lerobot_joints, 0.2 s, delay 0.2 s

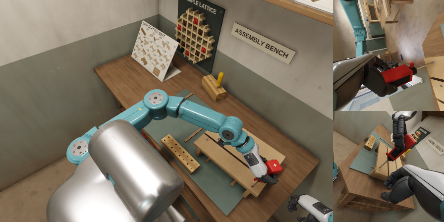R joints 90 81 -75 96 116 -71 -48, 451 -397 204, 0 0 -100, 51 86 0, 17, tips 15 30 124, 24 63 125, 7 63 125. L joints 105 -4 -90 74 109 -33 -79, 481 -248 285, 60 -52 -61, 67 74 3, 36, tips 14 -21 124, 22 -73 126, 5 -71 125. Torso joints 315. Base. Camera 21 -173 959, 47 44 -77, 68 -73 0
{"right_j1.pos": 89.7, "right_j2.pos": 81.4, "right_j3.pos": -75.4, "right_j4.pos": 95.7, "right_j5.pos": 116.5, "right_j6.pos": -71.4, "right_j7.pos": -47.9, "right_grip.pos": 18, "right_thumb_x.pos": 14.8, "right_thumb_y.pos": 30.3, "right_thumb_z.pos": 124.3, "right_index_x.pos": 23.7, "right_index_y.pos": 62.8, "right_index_z.pos": 125.4, "right_middle_x.pos": 6.7, "right_middle_y.pos": 62.6, "right_middle_z.pos": 125.4, "left_j1.pos": 105.3, "left_j2.pos": -4.1, "left_j3.pos": -90.2, "left_j4.pos": 74.1, "left_j5.pos": 109.3, "left_j6.pos": -32.7, "left_j7.pos": -79.5, "left_grip.pos": 37, "left_thumb_x.pos": 13.9, "left_thumb_y.pos": -21.3, "left_thumb_z.pos": 123.6, "left_index_x.pos": 22.5, "left_index_y.pos": -72.8, "left_index_z.pos": 125.7, "left_middle_x.pos": 5.3, "left_middle_y.pos": -71.2, "left_middle_z.pos": 125.2, "t1.pos": 314.6, "forward.pos": 0.0, "left.pos": 0.0, "turn_left.pos": 0.0}

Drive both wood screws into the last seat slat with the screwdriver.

{"right_j1.pos": 89.7, "right_j2.pos": 81.5, "right_j3.pos": -75.4, "right_j4.pos": 95.8, "right_j5.pos": 116.4, "right_j6.pos": -71.5, "right_j7.pos": -47.8, "right_grip.pos": 19, "right_thumb_x.pos": 14.8, "right_thumb_y.pos": 30.0, "right_thumb_z.pos": 124.3, "right_index_x.pos": 23.7, "right_index_y.pos": 63.2, "right_index_z.pos": 125.5, "right_middle_x.pos": 6.7, "right_middle_y.pos": 62.7, "right_middle_z.pos": 125.4, "left_j1.pos": 106.8, "left_j2.pos": -4.2, "left_j3.pos": -88.7, "left_j4.pos": 73.1, "left_j5.pos": 112.1, "left_j6.pos": -35.8, "left_j7.pos": -81.5, "left_grip.pos": 21, "left_thumb_x.pos": 19.6, "left_thumb_y.pos": -57.0, "left_thumb_z.pos": 111.1, "left_index_x.pos": 21.4, "left_index_y.pos": -51.9, "left_index_z.pos": 119.9, "left_middle_x.pos": 5.6, "left_middle_y.pos": -52.9, "left_middle_z.pos": 117.9, "t1.pos": 314.0, "forward.pos": 0.0, "left.pos": 0.1, "turn_left.pos": 0.0}
